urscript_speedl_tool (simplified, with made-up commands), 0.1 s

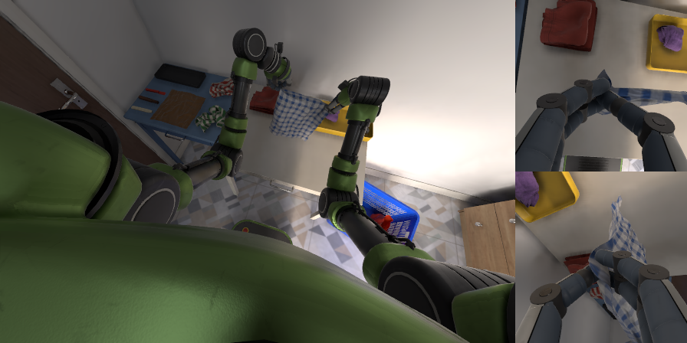R 295 545 520, -22 92 33, -55 16 -82, 0, tips 0 -2 144, 12 3 146, -12 3 147. L 86 492 579, 18 89 42, 96 -7 -27, 0, tips 0 4 144, 12 0 146, -12 -3 146. Base. Camera 1610, 0 92 39, 100 0 0

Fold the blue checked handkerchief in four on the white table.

right: speedl(in_tool([-0.007, -0.029, -0.020, -0.04, 0.26, -0.07]), a=5)
right: rq_move(255)
right: set_thumb([0.000, 0.000, 0.000])
right: set_index([0.000, 0.000, 0.000])
right: set_middle([0.000, 0.000, 0.000])
left: speedl(in_tool([0.007, 0.003, 0.063, -0.04, -0.06, -0.10]), a=5)
left: rq_move(254)
left: set_thumb([0.000, 0.000, 0.000])
left: set_index([0.000, 0.000, 0.000])
left: set_middle([0.000, 0.000, 0.000])
set_base([0.000, 0.000, 0.00])
